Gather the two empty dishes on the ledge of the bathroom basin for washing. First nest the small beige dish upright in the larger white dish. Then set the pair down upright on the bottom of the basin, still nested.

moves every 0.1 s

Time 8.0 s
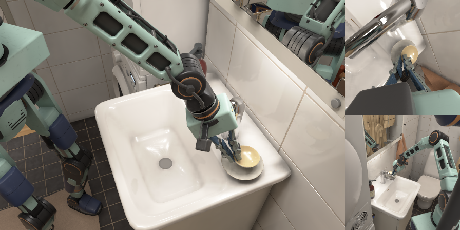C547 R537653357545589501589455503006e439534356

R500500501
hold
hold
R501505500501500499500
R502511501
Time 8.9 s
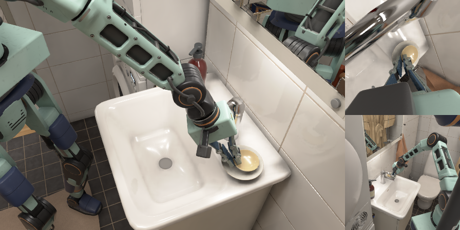C547 R539660358546589502589454503006e442538356

R500504500
hold
hold
R500502500501500501510
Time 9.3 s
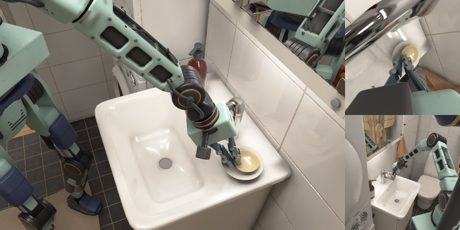C547 R539660358546589502589454503006e442538356

R501502500501500501506
hold
R499500500
R497494500
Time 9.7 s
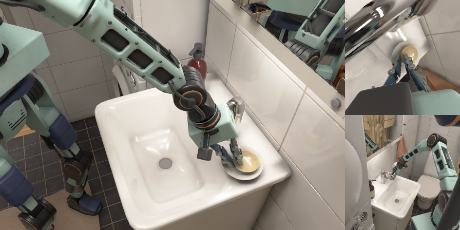C547 R539660358546589502589454502012e442539355

R496487499
R495484500
R496486500
R498492500
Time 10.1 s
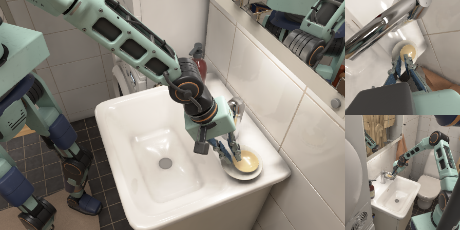C547 R537654358546589502589454502012e439535355

hold
hold
hold
R501498500501502502540
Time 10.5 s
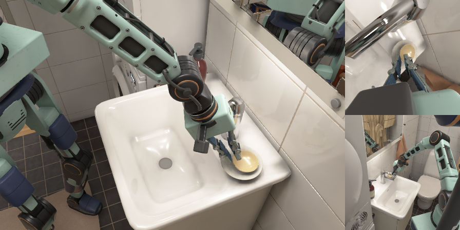C547 R537653357545589502589455501013e438534355

R502496500502504504540
R504494501505507506540
R505495500507510508540
R505497500508511509540
